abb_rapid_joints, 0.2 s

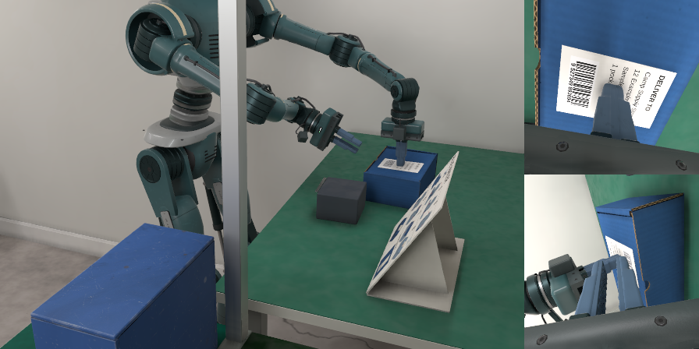R joints 66 -3 -111 92 -2 -89 18, 474 105 141, 92 10 -39, -38 -4 -92, 13. L joints 71 22 -82 58 74 -80 -48, 588 171 96, 3 0 -100, 99 11 4, 0. Torso joints 473. Base. Camera 1121 -1455 753, -48 79 -39, 85 52 0
T_ROB_R: MoveAbsJ [66.3,-2.5,-110.8,92.2,-1.9,-89.5,18.5], vmax, fine, tool0;
T_ROB_R: g_MoveTo 13.0;
T_ROB_L: MoveAbsJ [71.2,22.1,-82.4,57.9,73.6,-79.7,-47.9], vmax, fine, tool0;
T_ROB_L: g_MoveTo 0.0;
Set_torso [472.7];
Set_base [0.0,0.0,0.0];

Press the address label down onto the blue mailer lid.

T_ROB_R: MoveAbsJ [66.7,-1.5,-110.5,93.8,-1.9,-90.3,18.2], vmax, fine, tool0;
T_ROB_L: MoveAbsJ [70.7,21.8,-82.4,57.2,73.7,-79.3,-48.4], vmax, fine, tool0;
